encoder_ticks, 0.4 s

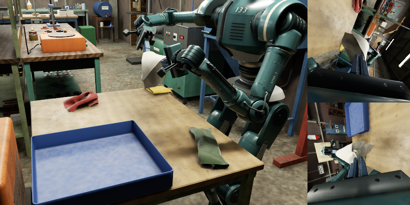R joints 64 78 -68 119 126 -47 21, 411 -178 262, 20 82 -54, 14 -57 -81, 5. L joints 25 9 -8 111 83 -92 57, 421 24 266, 0 -95 -30, 21 -30 93, 2. Torso joints 434. Base. Camera 873 958 518, -37 -85 -37, -92 40 2
2778,2931,1272,3405,3482,1518,2282,5,2327,2149,1959,3306,2995,999,2694,2,434,0,0,2048

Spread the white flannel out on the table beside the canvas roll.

2771,2937,1272,3408,3487,1525,2274,5,2331,2151,1958,3309,2995,999,2683,4,434,0,0,2048
